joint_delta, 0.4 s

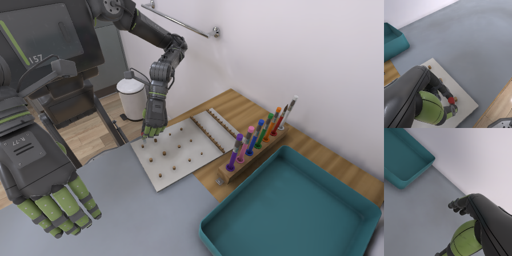R joints 73 34 -57 109 -132 99 -122, 524 -131 245, 0 0 -100, 100 0 0, 96, tips 15 -12 123, 21 106 124, 4 106 125, -13 107 122, -28 104 102. L joints 13 52 -37 130 54 -57 32, 334 107 56, -21 -36 -91, -88 48 1, 1, tips 15 -34 125, 16 -58 126, 6 -43 74, -10 -40 66, -22 -39 59. Torso joints 426. Base. Camera 769 -98 570, -48 49 -73, 70 71 2

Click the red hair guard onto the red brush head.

L535517524523542465522499t501488496i502512495m500500495r500500495l501499497 B500500500
